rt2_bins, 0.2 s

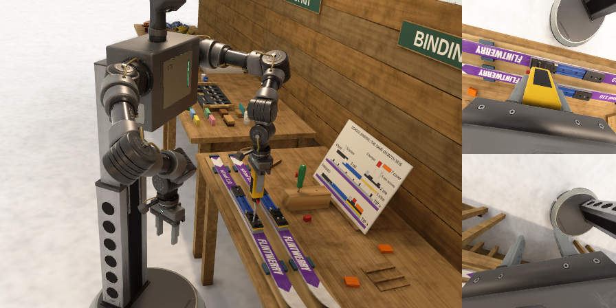R 280 -340 953, 0 0 -100, -95 31 0, 58. L 477 -38 1041, 1 0 -100, -60 80 0, 42. Base. Camera 840 -1385 1836, -30 85 -44, 93 37 8

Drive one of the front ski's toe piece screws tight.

0 128 128 128 128 128 128 121 128 128 127 128 127 127 181 128 128 128
